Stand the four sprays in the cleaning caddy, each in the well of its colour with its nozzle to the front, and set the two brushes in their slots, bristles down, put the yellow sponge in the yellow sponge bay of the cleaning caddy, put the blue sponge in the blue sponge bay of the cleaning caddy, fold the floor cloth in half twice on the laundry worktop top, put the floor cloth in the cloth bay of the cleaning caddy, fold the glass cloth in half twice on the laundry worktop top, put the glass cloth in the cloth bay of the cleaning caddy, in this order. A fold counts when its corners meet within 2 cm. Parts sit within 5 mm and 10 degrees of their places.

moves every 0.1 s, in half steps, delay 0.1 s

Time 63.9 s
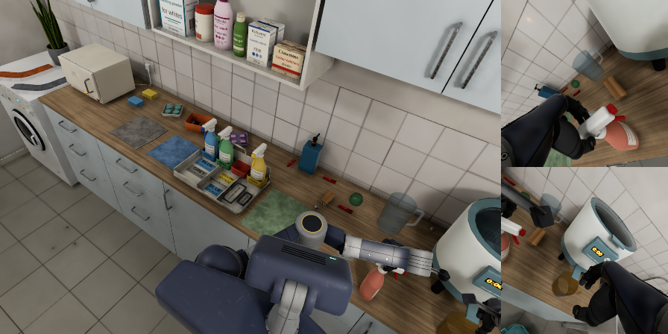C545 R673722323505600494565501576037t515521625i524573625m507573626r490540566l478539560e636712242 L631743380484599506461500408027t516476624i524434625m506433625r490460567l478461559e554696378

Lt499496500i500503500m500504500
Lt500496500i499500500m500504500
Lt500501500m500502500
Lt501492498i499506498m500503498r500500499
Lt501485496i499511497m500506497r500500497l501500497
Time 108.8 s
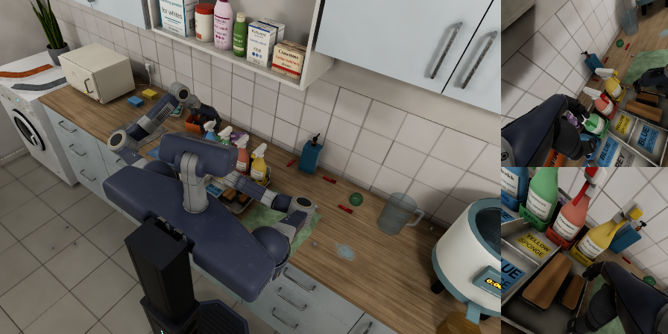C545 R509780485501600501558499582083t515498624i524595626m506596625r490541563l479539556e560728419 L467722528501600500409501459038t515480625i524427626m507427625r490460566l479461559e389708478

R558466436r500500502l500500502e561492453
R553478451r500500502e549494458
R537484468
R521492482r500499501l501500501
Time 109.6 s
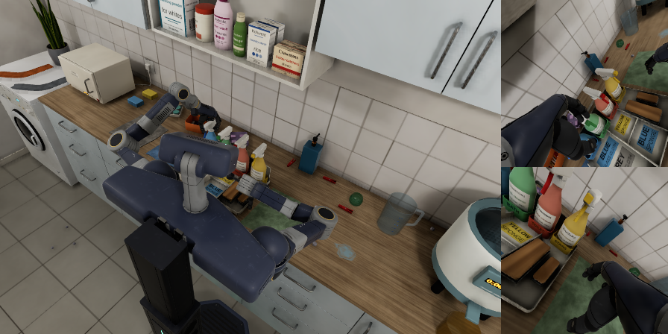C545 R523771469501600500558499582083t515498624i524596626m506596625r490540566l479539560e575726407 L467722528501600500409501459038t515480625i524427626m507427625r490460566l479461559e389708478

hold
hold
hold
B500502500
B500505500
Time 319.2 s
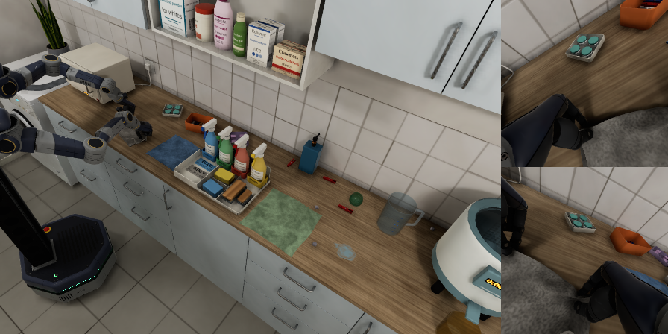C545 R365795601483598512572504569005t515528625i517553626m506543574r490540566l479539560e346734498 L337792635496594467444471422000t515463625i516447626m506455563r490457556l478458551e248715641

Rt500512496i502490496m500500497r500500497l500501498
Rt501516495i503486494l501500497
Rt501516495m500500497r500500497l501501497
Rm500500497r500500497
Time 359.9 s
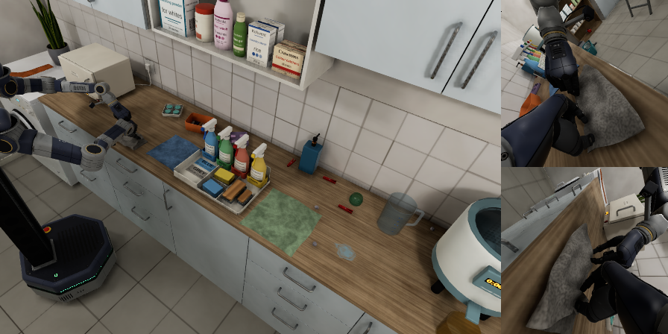C545 R357794597540583538432499573016t515525625i515568627m507544571r490541561l479540556e349732485 L334793618510599511424501565018t515476625i515429626m507457569r490459562l479460555e234742636

R501498494t500494499i500507499r500500502l500500502 L494498503t500506500i500495500m500500504r500501503l500501503
R501498494i500501500 L495498502r500500501
R503498495r500500502 L495498502
R503498495r500500502l500500501 L495498502
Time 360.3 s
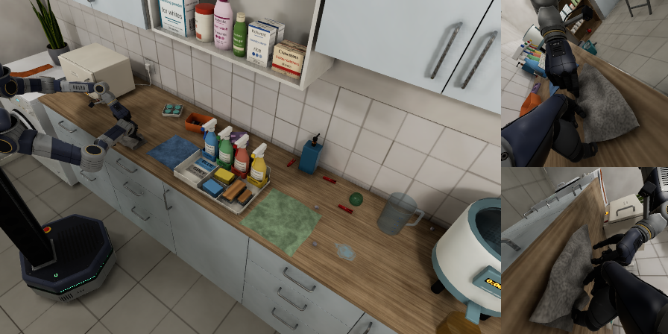C545 R357793596540583538432499573032t515514624i515580625m507543574r490541563l478539558e349733484 L333793619510599511424501565032t515486625i515420626m507457574r490460566l479461559e233742636

R503498495 L495498502
R504496493r500499501 L495498502
R505490491497502501500r500499501l501500501 L492490503
R505480491e507482499 L491480504
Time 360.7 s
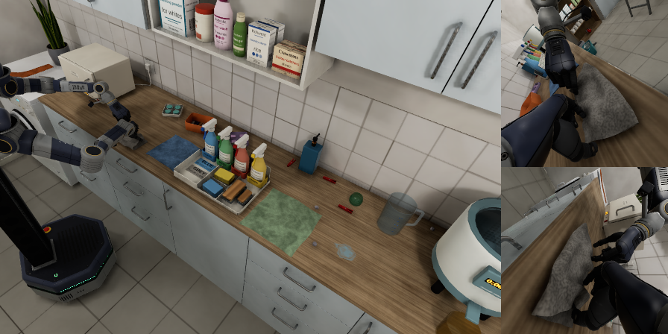C545 R358793595540584538432499573032t515514624i515579625m507543574r490541565l478539559e349733483 L332793620510599511424501565032t515486625i515420626m507457574r490460566l479461560e232742636

R504470493500500500500e507478495 L493470505
R504464493 L494464503
R503464495 L495464502
R503472495 L494472499
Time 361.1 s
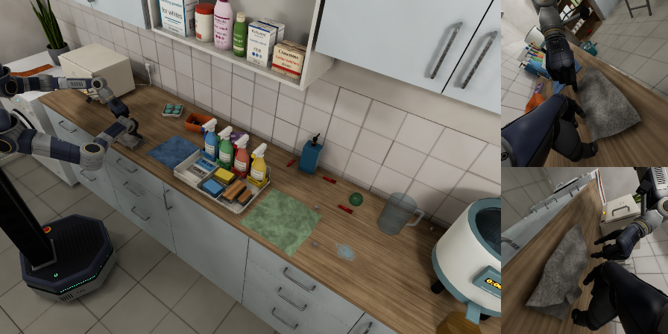C545 R360786594540584537432499573032t515514624i515579625m507543574r490540566l479539560e350728482 L331786622510599511424501565032t515486625i515420626m507457574r490460566l479461560e231740637

R502484496 L496482500
R499494497
hold
hold
R496500503504498509500 L505504498492500494500
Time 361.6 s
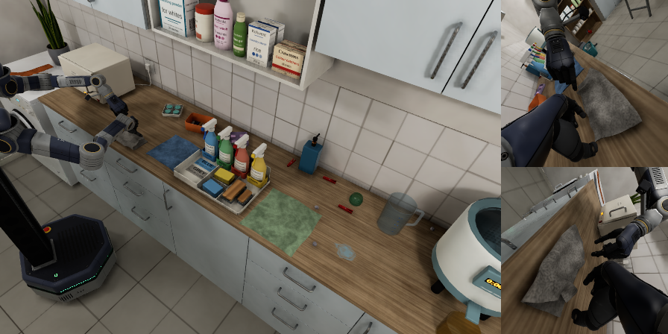C545 R360784593539584537432499573032t515514624i515579625m507543574r490540566l479539560e351727481 L330783622510599511424501565032t515486625i515420626m507457574r490460566l479461560e230738638

R495504509510496519500 L513508496487498486500
R496508516516492529500 L519512494482498479500e491538479
R493510521521490538500 L523514494478500473500e492548473
R492510520521492538500 L523516494478500473500e496550469
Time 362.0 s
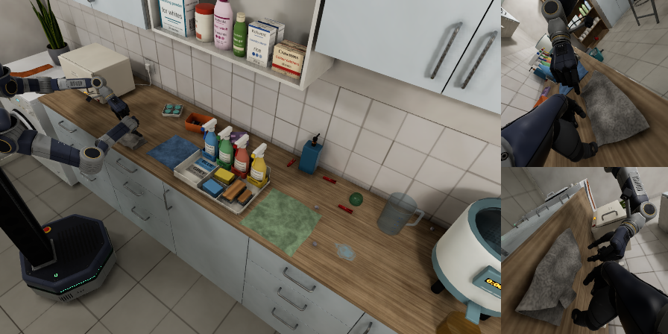C545 R359785596527585544431485571032t515514624i515579625m507543574r490540566l479539560e348735482 L334785621519598502424514564032t515486625i515420626m507457574r490460566l479461560e229744635

R493512519517492532500 L519518494482498479500
R496516512511494522500 L510518494489498487500
R496522503 L503520495495500493500
R498520499501500503500 L500518496
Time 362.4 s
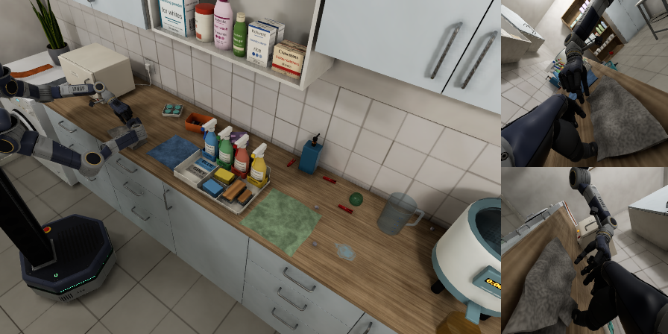C545 R357788601503583556433460563032t515514624i515579625m507543574r490540566l479539560e342745489 L338789620534593489427534560032t515486625i515420626m507457574r490460566l479461560e228753629

R498518499 L499514497
R498510499 L498508499
hold
R499500497 L491500504
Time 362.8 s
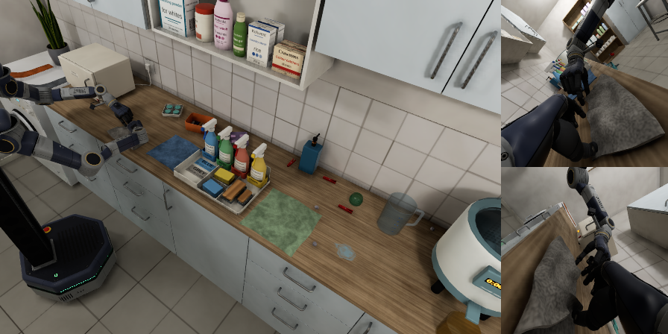C545 R357792601502583556434459563031t514515624i515579625m507543574r490540566l479539560e341747491 L339792619536593488428535560032t515486625i515420626m507457574r490460566l479461560e229755627

L484500510t500500499
Rt501499501 L482500513
L482500513
L482500513t500502500
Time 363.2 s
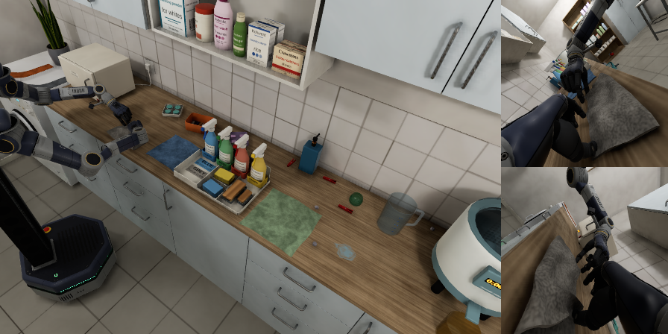C545 R357792601502583556434459563031t514515624i515579625m507543574r490540566l479539560e341747491 L336793621536593488428535560031t515484624i515420626m507457574r490460566l479461560e227755627

Rt501498500 L484498510
R502500496 L490498506t500503500
R506500492
R510500489
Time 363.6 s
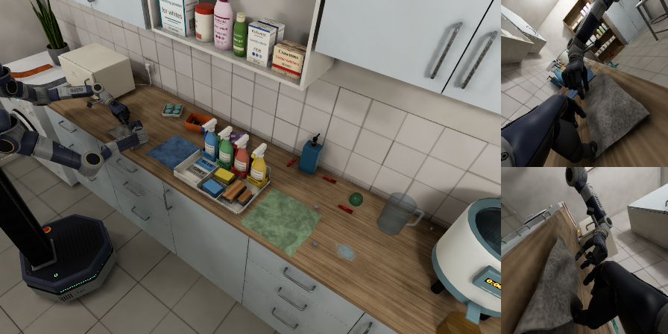C545 R357792601502583556434459563030t515516624i515579625m507543574r490540566l479539560e341747491 L333792624536593488428535560032t515485624i515420626m507457574r490460566l479461560e224756627

R514498487t501497500
R515498485e504492497
R515500485t501496500e504492500
R515500485t501496500e503496499 Lt500501501
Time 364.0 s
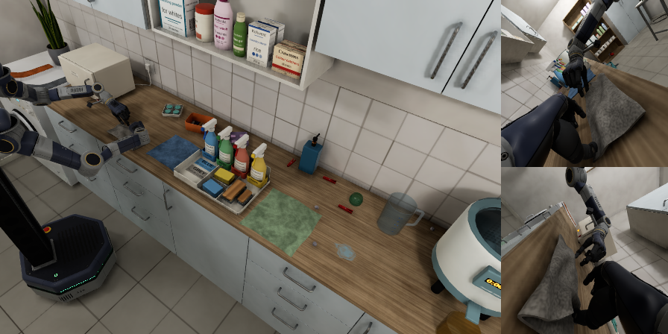C545 R360791598502583556434459563030t515515624i515579625m507543574r490540566l479539560e342746490 L333792624535593488428535560033t515486624i515420626m507457574r490460566l479461560e224756627

R515500485e501496498
hold
R503500495t501495501
Rt501495501
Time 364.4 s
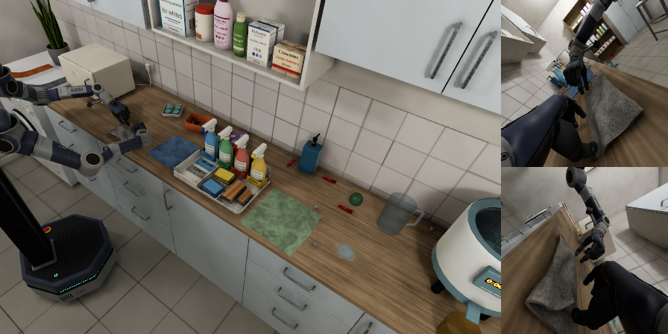C545 R363792596502582556434459563031t515515624i515579625m507543574r490540566l479539560e342745489 L333792624535593488428535560032t515485625i515420626m507457574r490460566l479461560e224755627

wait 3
Rt500495500
hold
R499496497t500494500 L498498499
R499480497 L498488499t500503500
R497466496497504501500 L499476497501500503500e502484514
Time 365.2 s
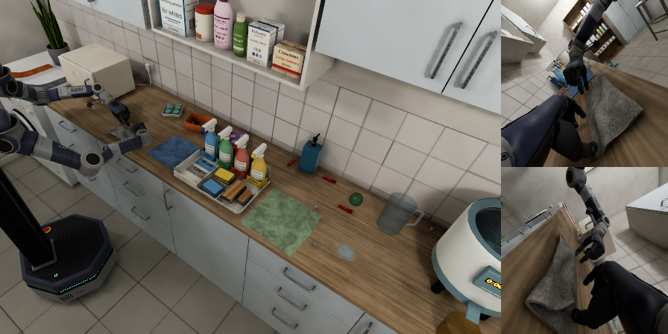C545 R363791596502583556434459563032t515514625i515579625m507543574r490540566l479539560e342745489 L333792624535593488428535560032t515485625i515420626m507457574r490460566l479461560e224755627

R494462495484514505500t500499500 L500466496500500509500t500501500e508470524
R491464491469524508500t500503500 L501462494501500516500t500499500
R492470489460532511500t500504500 L503468495500498527500
R493476487458534512500 L505476494499498536500
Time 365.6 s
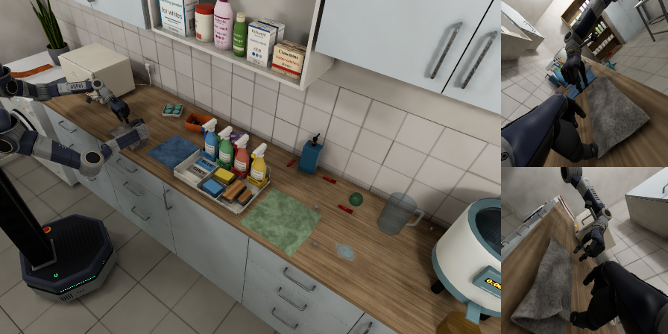C545 R363784595504589545442465574036t515510625i515579625m507543574r490540566l479539560e346739485 L333786624529595488426530560034t515487625i515420626m507457574r490460566l479461560e226750631

R492480489457534514500e528412519 L505480494499498540500
R494482490458534512500 L505482494498498538500
R494484490466528509500 L503484495499500529500
R495488493476520508500 L500488496501500519500
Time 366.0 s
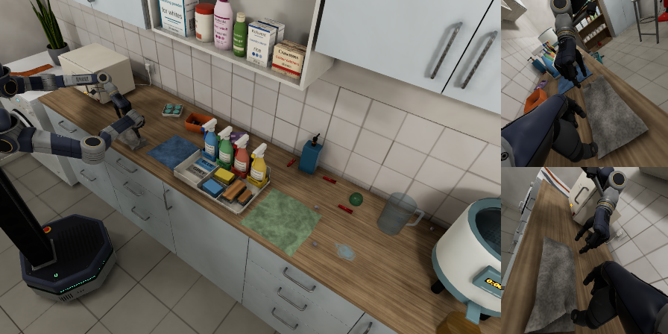C545 R362781591503599513466489593033t515513625i515579625m507543574r490540566l479539560e352721487 L333782623501599488419508558033t515487625i515420626m507457574r490460566l479461560e237737637

R496492495487512504500 L500494496502500510500
hold
hold
L498498499
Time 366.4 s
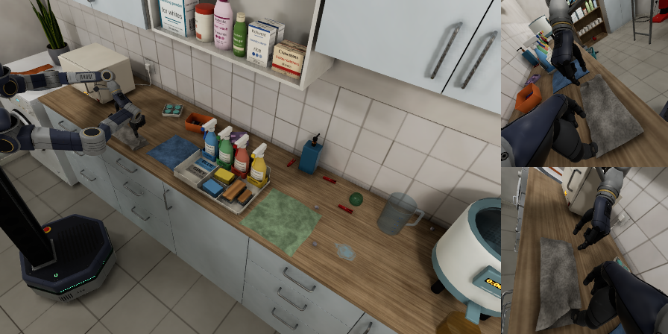C545 R361779590501600501476499597033t515513625i515579625m507543574r490540566l479539560e353715490 L333781623492599488419501559033t515487625i515420626m507457574r490460566l479461560e242734638

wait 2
R496500498
hold
R497500496
hold
